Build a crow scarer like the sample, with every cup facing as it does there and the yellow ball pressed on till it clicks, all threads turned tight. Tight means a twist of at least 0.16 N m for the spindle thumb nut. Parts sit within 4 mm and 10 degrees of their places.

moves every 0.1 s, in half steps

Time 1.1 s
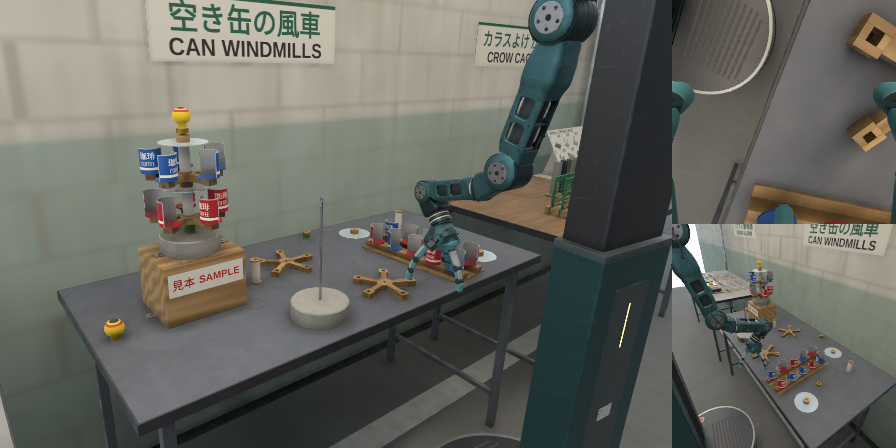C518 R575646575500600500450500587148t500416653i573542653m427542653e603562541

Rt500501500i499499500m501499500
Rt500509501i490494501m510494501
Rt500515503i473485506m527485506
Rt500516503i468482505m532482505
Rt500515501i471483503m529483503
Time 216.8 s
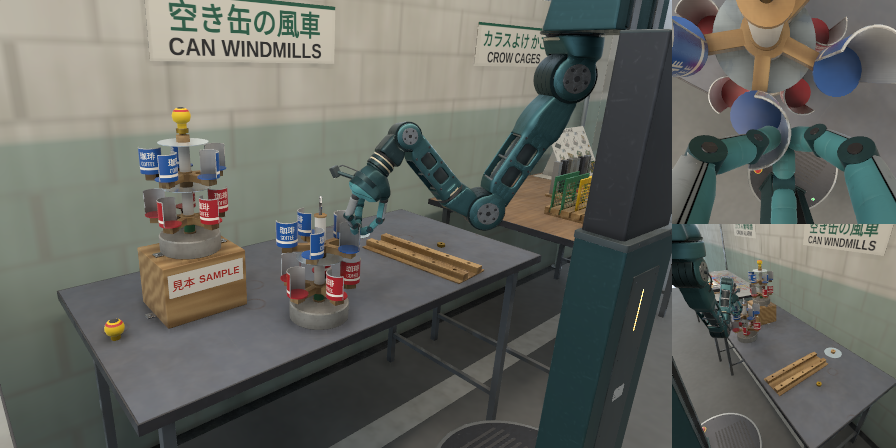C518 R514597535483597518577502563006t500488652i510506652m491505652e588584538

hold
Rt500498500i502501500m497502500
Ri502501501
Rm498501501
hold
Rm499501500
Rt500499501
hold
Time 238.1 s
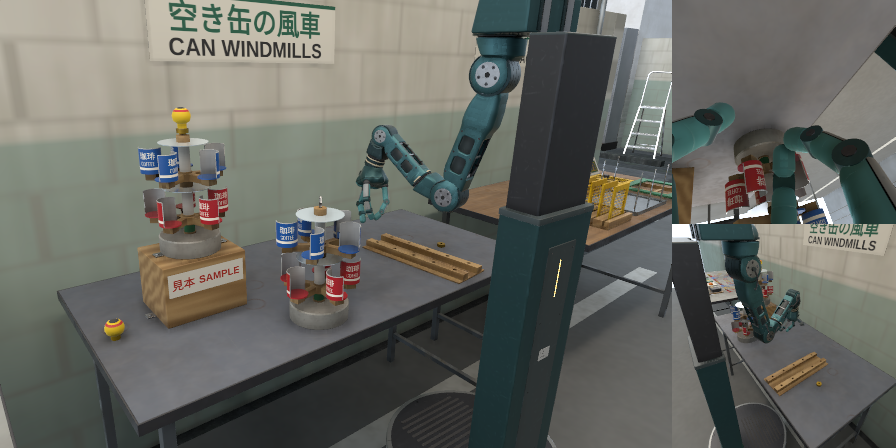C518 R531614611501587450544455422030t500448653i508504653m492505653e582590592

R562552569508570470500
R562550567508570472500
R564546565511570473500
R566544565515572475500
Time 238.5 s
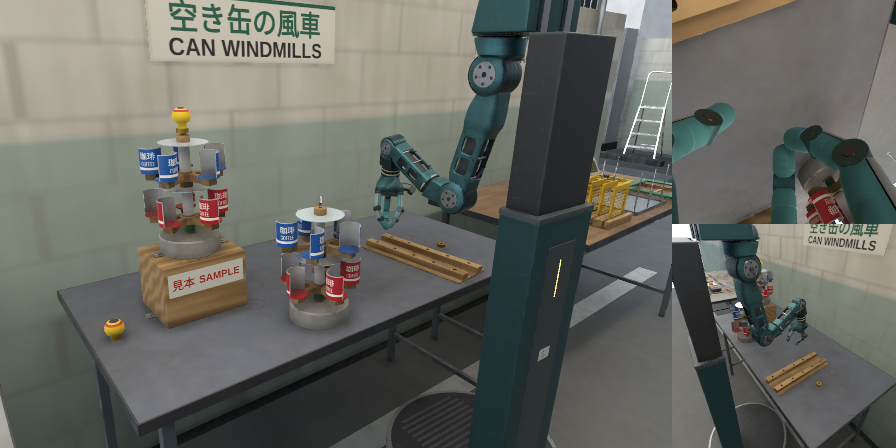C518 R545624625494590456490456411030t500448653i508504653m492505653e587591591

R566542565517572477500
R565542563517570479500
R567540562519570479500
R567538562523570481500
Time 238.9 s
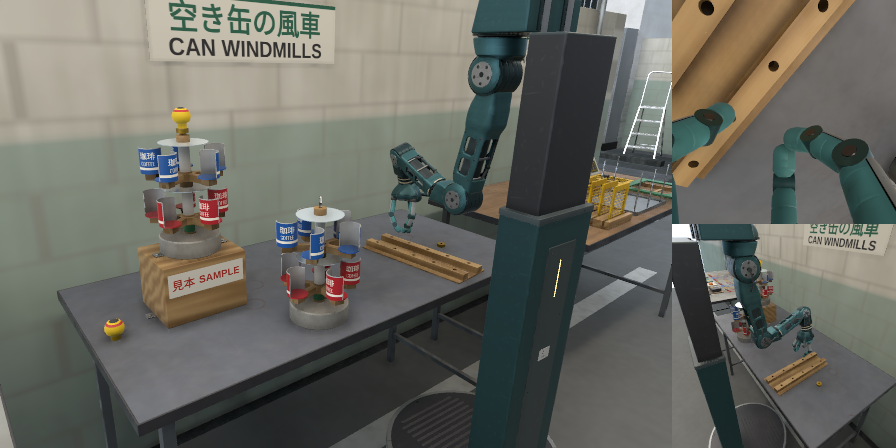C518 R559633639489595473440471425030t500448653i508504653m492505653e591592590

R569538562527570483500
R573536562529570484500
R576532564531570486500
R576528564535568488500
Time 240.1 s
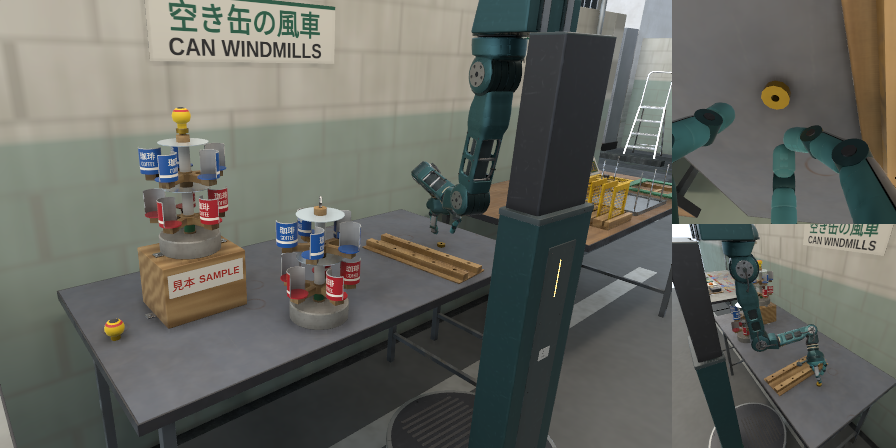C518 R594643669504594534401500511030t500448653i508504653m492505653e596592589

hold
R498520500
R498540502
R498552502
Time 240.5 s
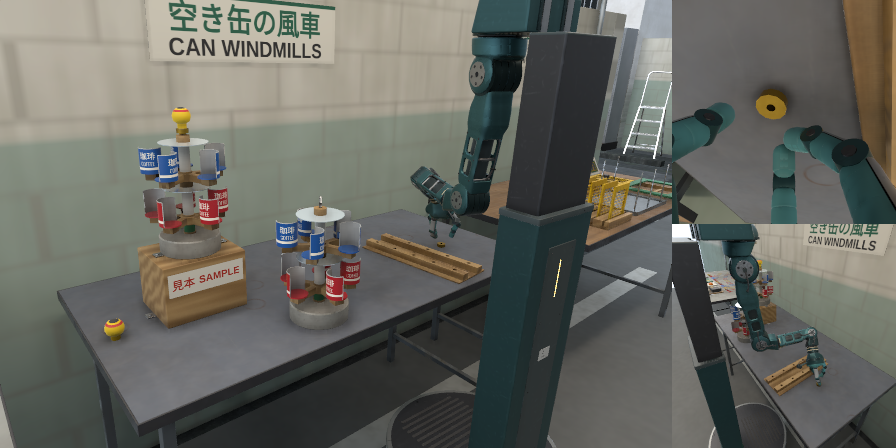C518 R594648669504594534401500511030t500448653i508504653m492505653e596592589

R498550502
R502540500
R502526500
R502512500
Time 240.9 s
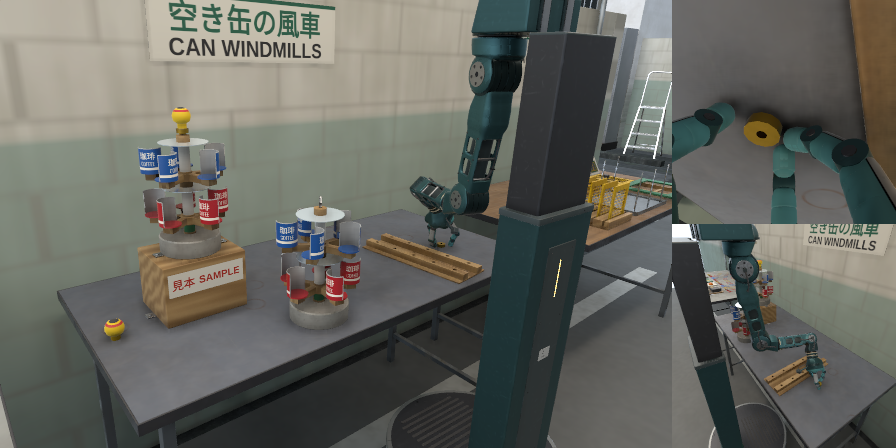C518 R594656669504594534401500511030t500448653i507504653m492505653e596592590

hold
hold
Rt500508500i501501500m504498497
Rt500507501i496498498
Rt500506501i495497497
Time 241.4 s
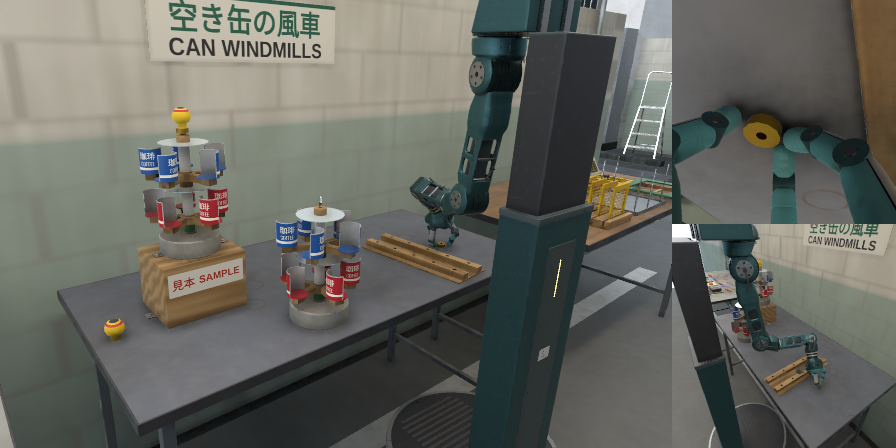C518 R594656669504594534401500511025t500454653i507504652m493504651e596592590

Rt500506501i495497497
Rt500507500i497498497
Rt500507500i497498498
Rt500508500
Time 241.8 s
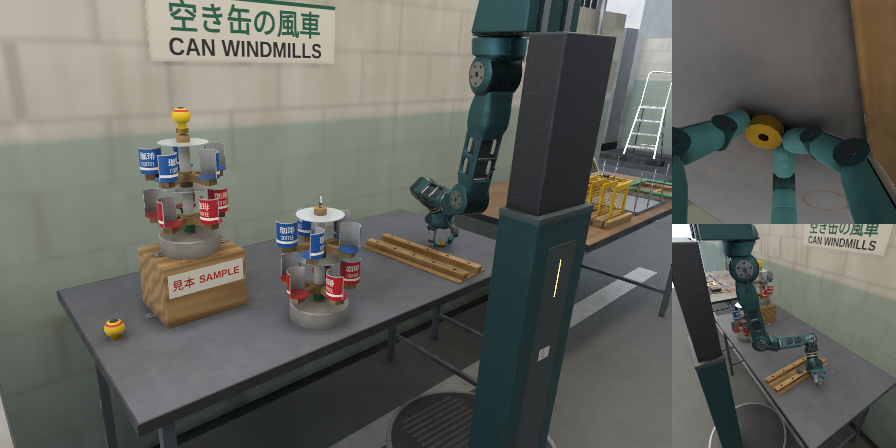C518 R594656669504594534401500511020t500461654i507504651m493504651e596592590

Rt500507500
Rt500507500
Rt500508499i497498498
hold
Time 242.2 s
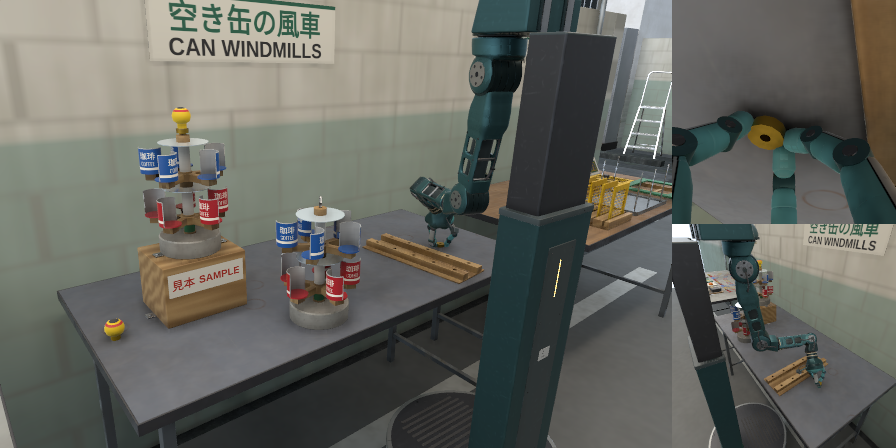C518 R594656669504594534401500511018t500464655i507504652m493504651e596592590

Rm503498498
R500498500m506497497
R500480500
R498456502500498500500m506496496
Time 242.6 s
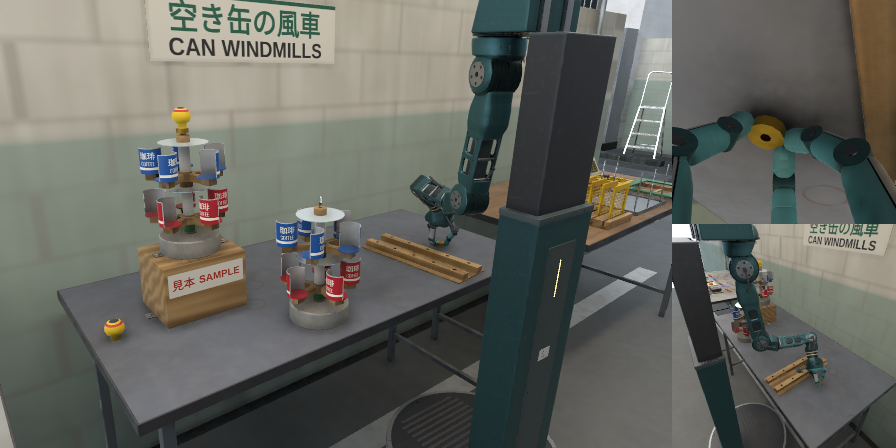C518 R594653669504594534401500511018t500464655i507504652m494504651e596592589

R490438507500494500500
R477430513498490502500
R453420527496482502500
R430414538494472502500
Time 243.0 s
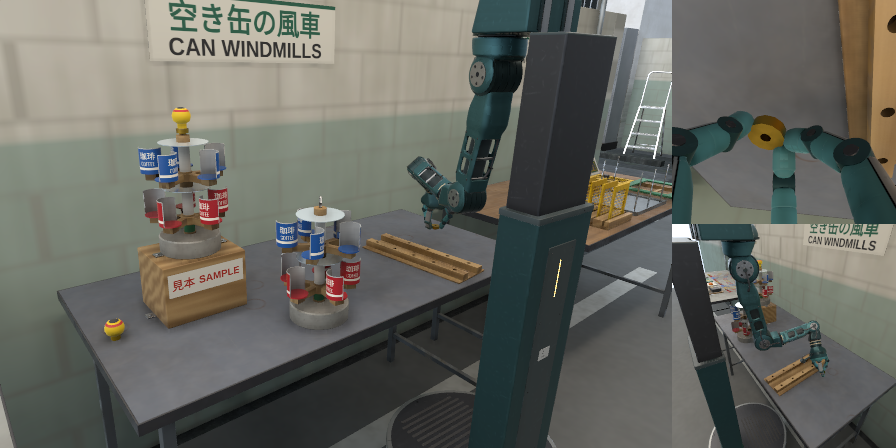C518 R587637673500595533400499501018t500464655i507504652m494504651e594592592

R416416543496466502500
R412420543496464502500
R410422543498462500500
R408420543500460500500
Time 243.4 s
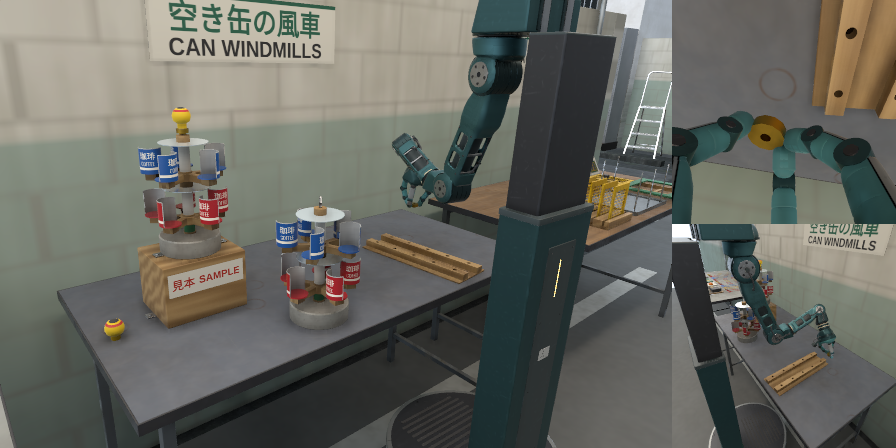C518 R568620682491595529403499474018t500464655i507504652m494504651e586588604

R408422541502460502500
R408424539502460502500
R410424537504462502500
R414428535504464502500
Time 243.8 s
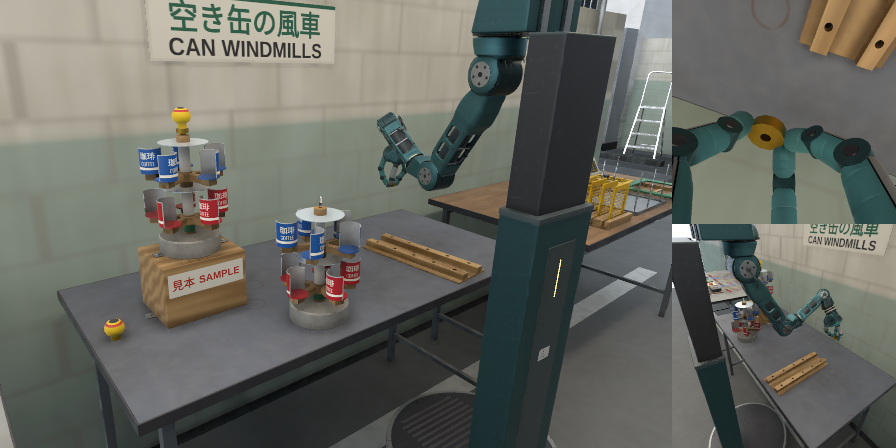C518 R548604690482595527415499448018t500464655i507504652m494504651e576581615

R433444528504472500500
R453460519504480500500
R476478509504490502500
hold
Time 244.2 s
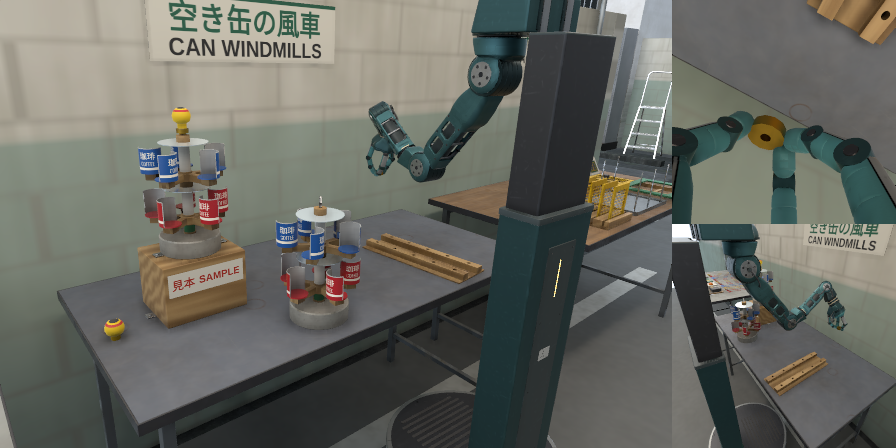C518 R539597693479594527422500437018t500464655i507504652m494504651e570576620

hold
hold
R502500500500500500500
hold
R500500498 B499500498
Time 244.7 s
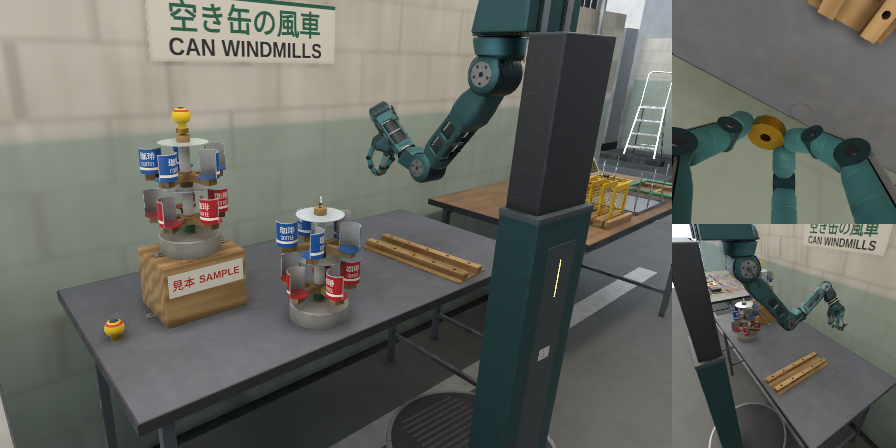C518 R539597693479594527422500437018t500464655i507504652m494504651e570576620

B498500494
B496500487
B493500479
R502500500 B490500472
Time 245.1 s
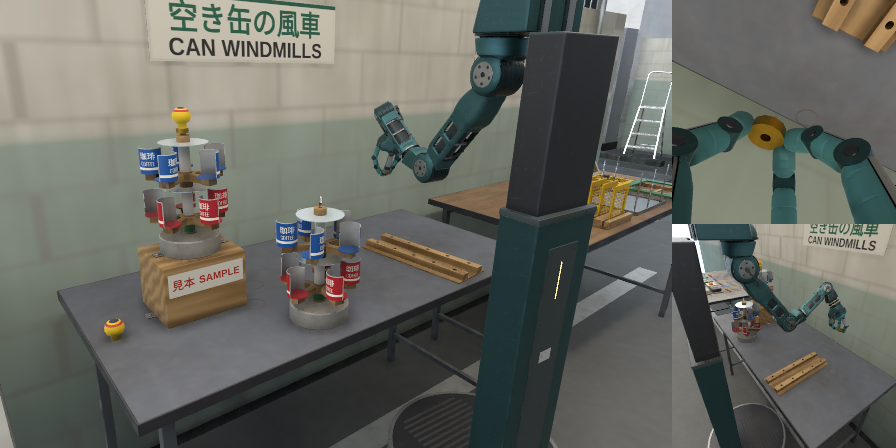C518 R546597695480594528419500441018t500464655i507504652m494504651e573576620

R504498500 B488500465
R504498500 B486501459
B483501453
B481501448
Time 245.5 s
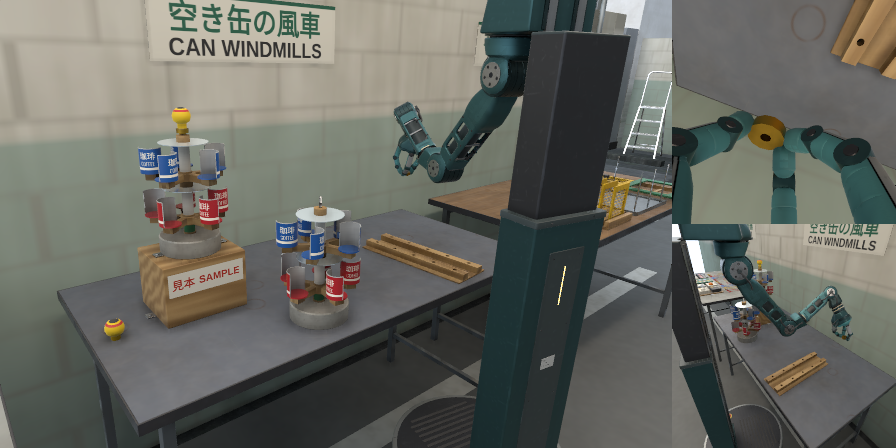C518 R567597696484594530412500452018t500464655i507504652m494504651e584576619

B480501443
B478501437
R502500500 B476502432
B475502427
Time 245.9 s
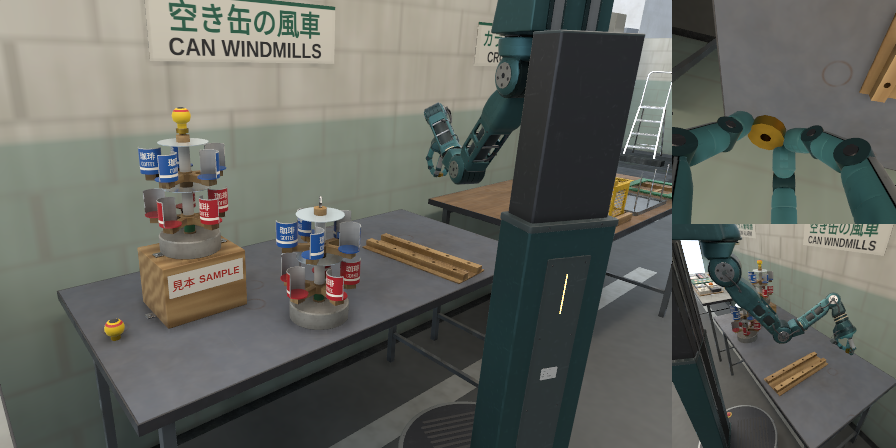C518 R599597694490594533405500469018t500464655i507504652m494504651e599576615

B474502424
B472502422
B471502419
B471502417
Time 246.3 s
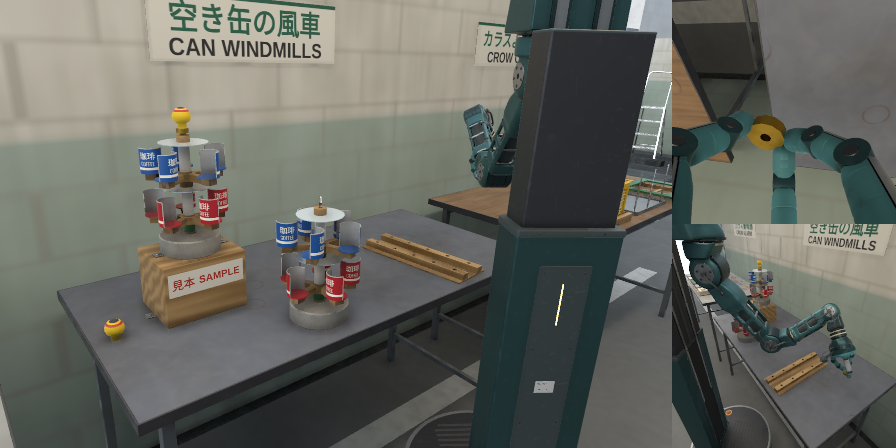C518 R636597683497594534400500492018t500464655i507504652m494504651e617576606

R500498498 B470503415
B470503414
B470503415
B470503416
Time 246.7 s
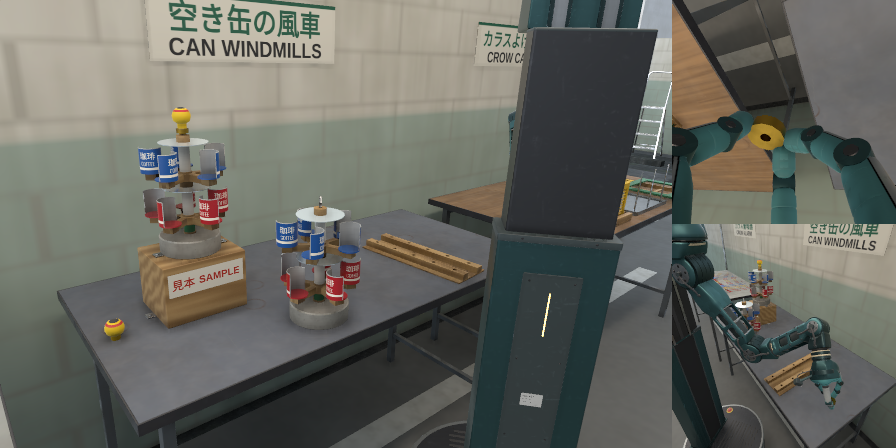C518 R672597661506594534402500518018t500464655i507504652m494504651e635576592

B470503416
B470503417
B471503419
B472502422
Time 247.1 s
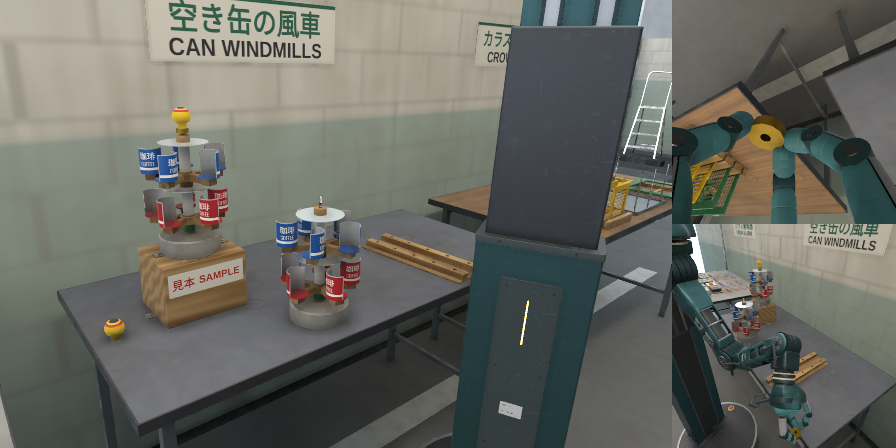C518 R700597632514594531409500542018t500464655i507504652m494504651e647576574

B474502425
B475502428
B476502431
B477502436
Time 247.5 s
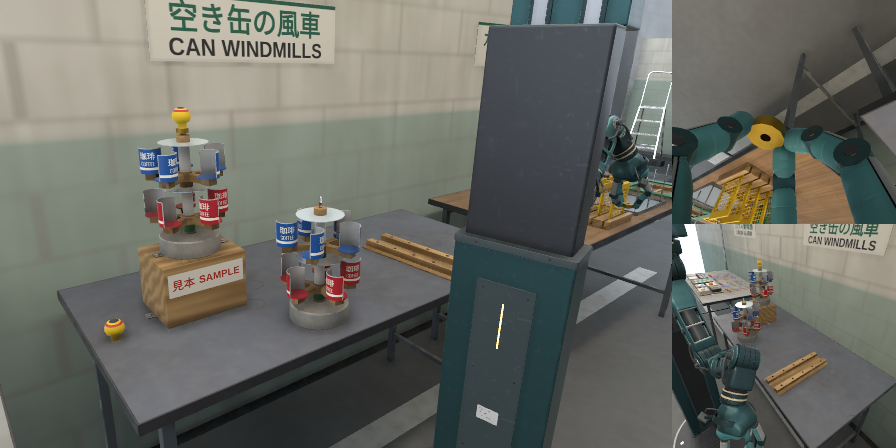C518 R718597602520594528420500560018t500464655i507504652m494504651e654576556

B479502441
R498500502 B482502447
B484502453
B486501459
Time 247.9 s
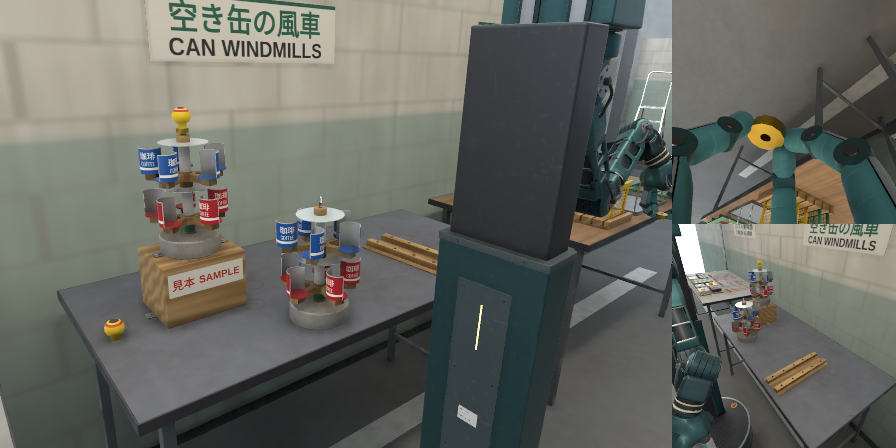C518 R727597579524594524430500571018t500464655i507504652m494504651e657576542

R500500502 B487501465
B490501471
B492501476
R500500502 B495501484
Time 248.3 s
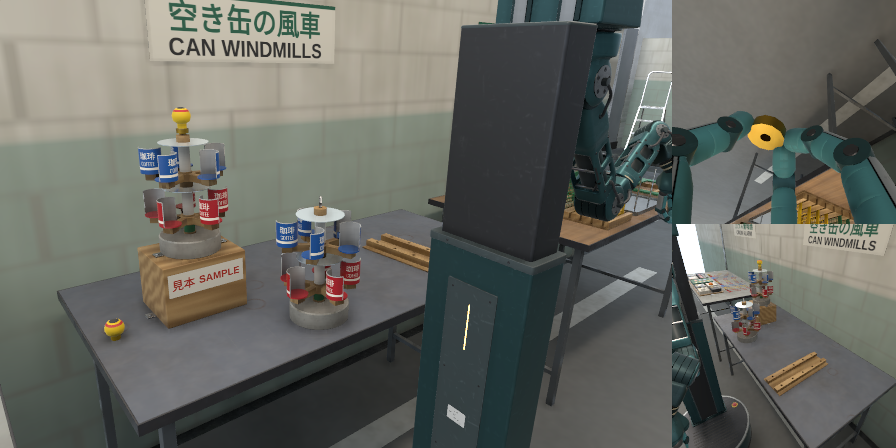C518 R729597566526594522436500577018t500464655i507504652m494504651e657576535

R500500504 B497501490
B498501496
B494501498
B486501499
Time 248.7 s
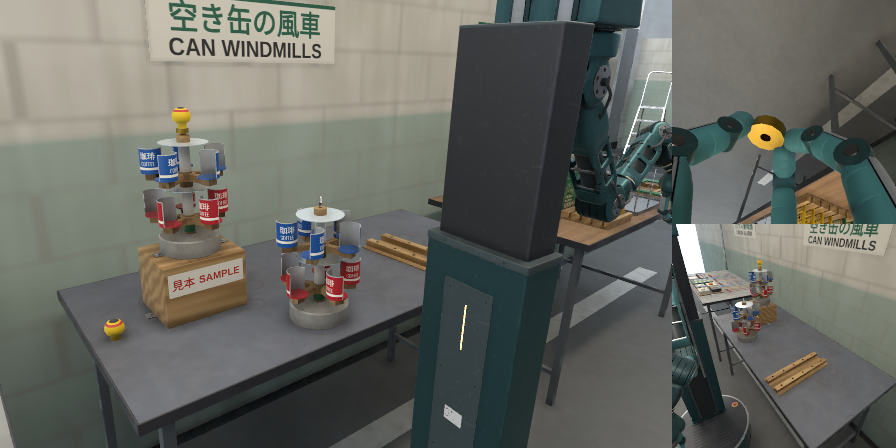C518 R729597564526594521437500578018t500464655i507504652m494504651e656576533

B477501501
B470501505
B463500508
B456500509
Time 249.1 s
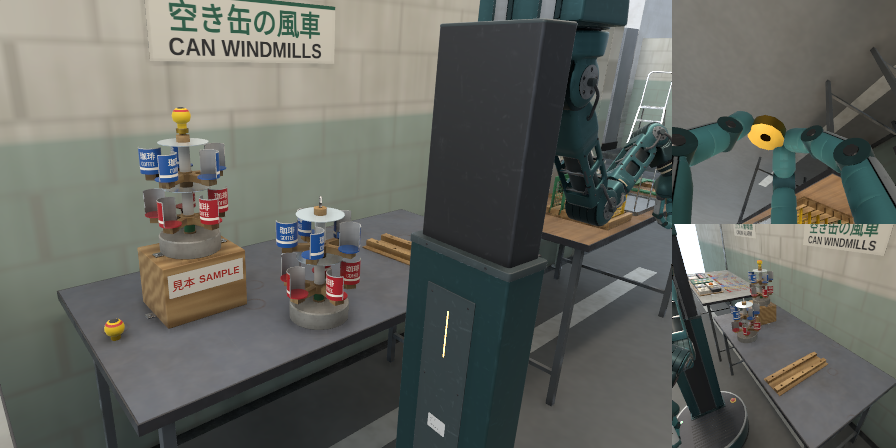C518 R718597555527594521438500578018t500464655i507504652m494504651e647576525

B450500509
B445499508
B439499508
B435499507
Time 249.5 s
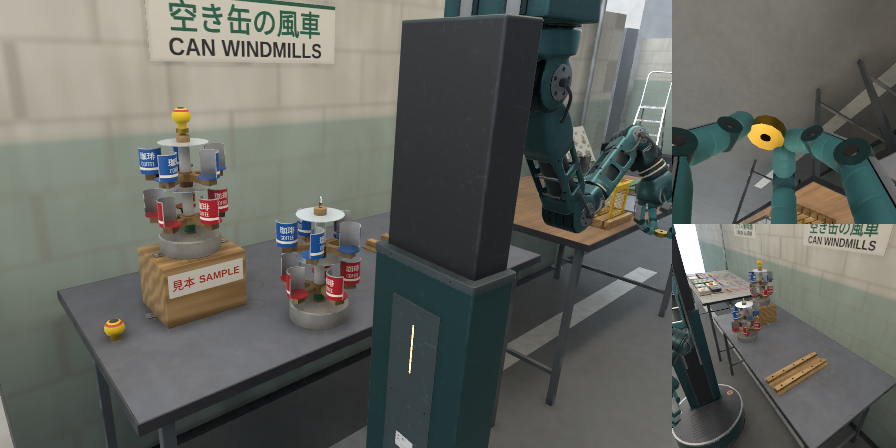C518 R698597542527594521437500578018t500464655i507504652m494504651e628576512

B431499505
B429498505
B428498505
B427498503
